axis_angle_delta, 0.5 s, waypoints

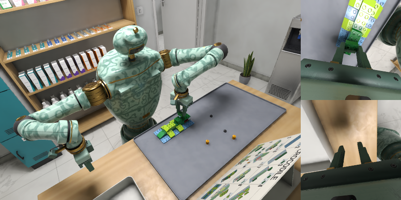R 359 -423 937, 0 0 -100, -100 7 0, 35. L 388 92 903, 0 -1 -100, -100 -9 0, 30. Base. Camera 855 -390 1542, -66 42 -62, 61 78 -13

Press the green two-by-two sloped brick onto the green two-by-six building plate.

right position: 0.0 0.0 0.0; rotation: -1.00 0.05 0.06 0.1
left position: -0.5 1.6 -1.9; rotation: 0.01 0.05 -1.00 9.1; gripper: 0.0
